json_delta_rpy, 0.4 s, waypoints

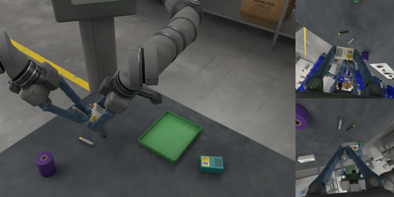R 584 -106 133, 7 60 -80, -91 36 19, 8. L 573 -67 112, -38 -41 -83, 89 -39 -22, 59. Camera 1153 -84 653, -74 20 -65, 26 97 1

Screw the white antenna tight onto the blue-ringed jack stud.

{"right": {"rotation": {"roll": -0.1, "pitch": 9.2, "yaw": -12.2}, "grip": 0.19}, "left": {"position": {"x": -0.2, "y": -0.2, "z": -0.3}, "rotation": {"roll": 0.1, "pitch": 0.0, "yaw": 0.0}, "grip": 0.36}}
